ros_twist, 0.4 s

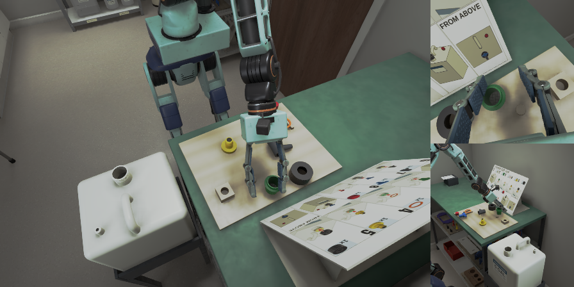R 664 -4 73, 62 -17 -76, -27 -96 0, 62. Base. Camera 842 -203 597, -54 21 -81, 40 92 -3

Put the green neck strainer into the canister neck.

twist: {linear: {x: -0.003, y: 0.003, z: 0.005}, angular: {x: 0.00, y: 0.00, z: 0.02}}
gripper: {position: 0.062}
cmd_vel: {linear: {x: 0.000, y: 0.000}, angular: {z: 0.000}}
